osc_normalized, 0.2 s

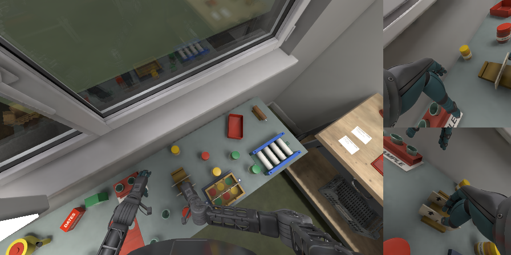R 166 32 871, 0 0 -100, 86 52 0, 14, tips 15 32 124, 24 61 126, 6 61 125, -10 40 65. L 201 241 953, 0 0 -100, -100 0 0, 96, tips 15 12 123, 21 -106 124, 4 -106 125, -13 -107 122. Base. Head 0 69. Camera 216 0 1774, 36 0 -93, 0 -100 0

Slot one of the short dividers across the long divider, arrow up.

[-0.002, -0.001, -0.100, 0.000, 0.000, 0.000, 0.88, 0.001, 0.018, 0.000, 0.000, -0.034, -0.002, 0.000, -0.026, 0.000, 0.000, 0.000, 0.000, 0.000, 0.000, 0.000, 0.000, 0.000, 0.000, -1.00, 0.000, 0.000, 0.000, 0.000, 0.000, 0.000, 0.000, 0.000, 0.000, 0.000, 0.000, 0.000, 0.000, 0.000, 0.000, 0.000, 0.000]
